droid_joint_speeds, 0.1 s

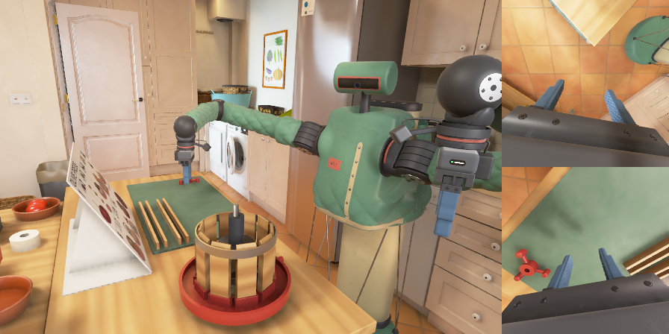R joints 123 72 -118 122 -80 87 -97, 616 -402 79, 0 1 -100, 59 81 1, 50. L joints 123 76 -98 111 106 -109 -33, 614 509 262, 0 0 -100, -94 -34 0, 76. Torso joints 545. Base. Camera 1151 673 476, -60 -75 -28, -79 62 2

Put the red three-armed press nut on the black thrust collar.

[0.27, 0.53, -0.21, 0.06, -0.20, 0.23, -0.24, 0.55, 0.01, -0.01, 0.01, -0.02, 0.01, -0.02, 0.00, 0.31, -0.014, 0.000, 0.000, 0.00]
